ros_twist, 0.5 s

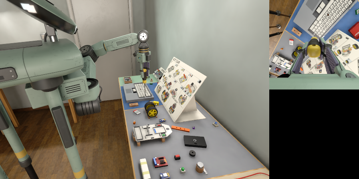R 645 139 197, 0 0 -100, 95 31 0, 31. Base. Camera 125 -665 555, 43 79 -44, 86 -50 -5

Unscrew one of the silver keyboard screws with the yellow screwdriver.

twist: {linear: {x: 0.005, y: 0.004, z: -0.001}, angular: {x: 0.01, y: 0.01, z: -2.21}}
gripper: {position: 0.022}
cmd_vel: {linear: {x: 0.000, y: 0.000}, angular: {z: 0.000}}
